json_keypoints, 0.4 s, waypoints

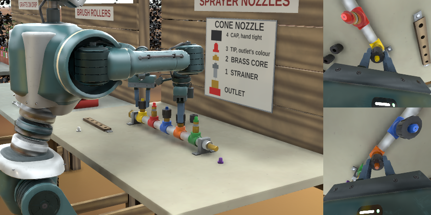R 510 44 94, 0 0 -100, 63 77 0, 32. L 510 330 95, 0 0 -100, -72 70 0, 32. Base. Camera -441 -1351 499, 52 83 -21, 85 -53 0
{"right": {"points": [509.2, 44.1, 214.0, 493.4, 23.9, 93.9, 526.1, 63.8, 94.0]}, "left": {"points": [509.7, 329.3, 214.6, 491.0, 347.8, 94.6, 528.7, 311.3, 94.6]}, "base": [0.0, 0.0, 0.000]}

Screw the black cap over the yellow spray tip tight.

{"right": {"points": [509.3, 44.5, 214.0, 502.4, 38.2, 93.9, 516.7, 52.2, 94.0]}, "left": {"points": [509.8, 329.2, 214.6, 504.1, 336.6, 94.6, 516.7, 321.1, 94.7]}, "base": [-0.1, 0.0, 0.000]}
